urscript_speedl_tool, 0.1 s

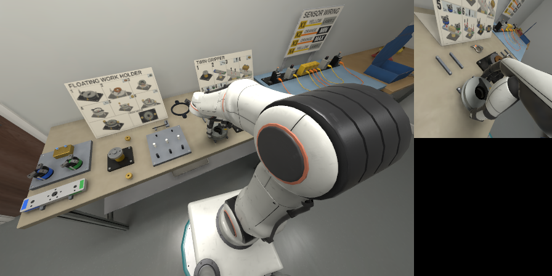R 62 586 529, 0 100 0, 71 0 70, 101, tips 21 4 177, 34 127 178, 9 126 178, -14 59 82, -30 58 74. Base. Camera 1478, 0 78 62, 100 0 0

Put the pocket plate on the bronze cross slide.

speedl(in_tool([-0.005, 0.038, -0.136, 0.01, -0.01, 0.45]), a=5)
rq_move(93)
set_thumb([0.000, 0.000, 0.000])
set_index([0.000, 0.000, 0.000])
set_middle([0.000, 0.000, 0.000])
set_ring([0.000, 0.000, 0.000])
set_little([0.000, 0.000, 0.000])
set_base([0.000, 0.000, 0.00])
